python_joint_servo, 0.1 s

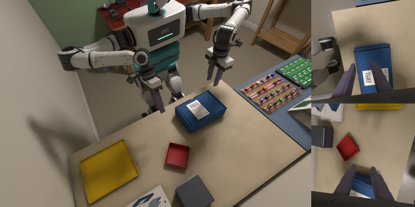R joints 124 58 -111 122 -93 76 -25, 475 -242 199, 42 -1 -91, -91 1 -42, 40. L joints 107 23 -93 86 -74 94 -28, 481 77 202, 1 -2 -100, 100 -3 1, 40. Torso joints 341. Base. Camera 868 -418 824, -55 22 -80, 50 86 -10
right.servo_j([2.163, 1.008, -1.941, 2.137, -1.627, 1.334, -0.435])
right.gripper.move(0.040)
left.servo_j([1.867, 0.393, -1.619, 1.504, -1.298, 1.636, -0.486])
left.gripper.move(0.040)
torso.move(0.341)
base.move(0.000, 0.000, 0.000)

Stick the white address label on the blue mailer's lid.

finish()
